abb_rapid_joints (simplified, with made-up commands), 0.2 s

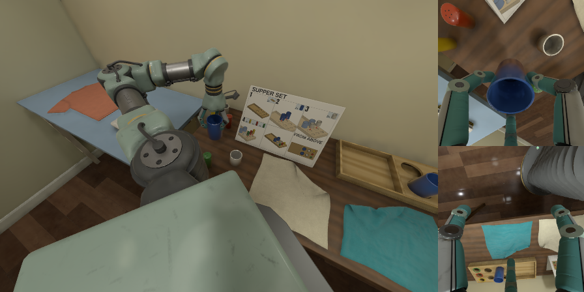R joints 96 49 -72 122 -125 135 116, 392 -223 278, 0 0 -100, 0 100 0, 142, tips 0 -82 147, 71 41 147, -71 41 147. L joints 97 106 -91 124 -128 117 -87, 243 522 171, 0 0 -100, 42 -91 0, 62, tips 0 38 146, 34 -20 146, -35 -20 146. Torso joints 367. Base. Head 65 50. Camera 56 72 598, 27 59 -77, 91 -42 0
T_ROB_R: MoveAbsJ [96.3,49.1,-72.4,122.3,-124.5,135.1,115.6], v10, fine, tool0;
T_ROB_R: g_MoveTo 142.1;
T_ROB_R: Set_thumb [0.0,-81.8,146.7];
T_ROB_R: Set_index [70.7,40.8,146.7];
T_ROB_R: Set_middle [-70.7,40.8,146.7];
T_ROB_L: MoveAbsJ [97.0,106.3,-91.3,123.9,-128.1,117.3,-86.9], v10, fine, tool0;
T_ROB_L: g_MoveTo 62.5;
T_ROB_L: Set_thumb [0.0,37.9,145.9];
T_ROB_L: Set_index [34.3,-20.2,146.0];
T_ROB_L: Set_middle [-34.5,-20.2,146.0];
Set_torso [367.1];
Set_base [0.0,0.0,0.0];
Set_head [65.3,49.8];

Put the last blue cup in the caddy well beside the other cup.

T_ROB_R: MoveAbsJ [96.0,49.7,-72.8,121.6,-124.7,134.7,114.6], v20, fine, tool0;
T_ROB_L: MoveAbsJ [96.9,105.5,-91.2,124.1,-128.3,117.9,-86.2], v20, fine, tool0;
T_ROB_L: g_MoveTo 47.5;
T_ROB_L: Set_thumb [0.0,16.6,139.0];
T_ROB_L: Set_index [6.9,-4.0,134.7];
T_ROB_L: Set_middle [-7.0,-4.2,135.0];
Set_base [9.6,-9.7,-0.5];
